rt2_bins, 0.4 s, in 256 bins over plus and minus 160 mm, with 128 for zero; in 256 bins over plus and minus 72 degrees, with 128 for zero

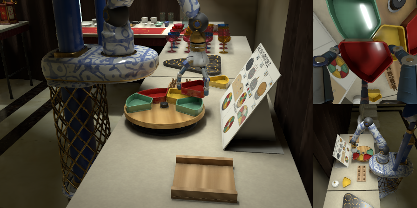R 417 -152 116, 0 0 -100, -58 81 0, 117, tips 0 -67 148, 58 33 147, -57 32 147. Base. Camera 481 -1402 574, -17 90 -39, 99 17 -2

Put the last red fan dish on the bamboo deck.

0 102 54 128 128 128 68 72 128 128 128 128 128 128 128 128 128 128 128 128
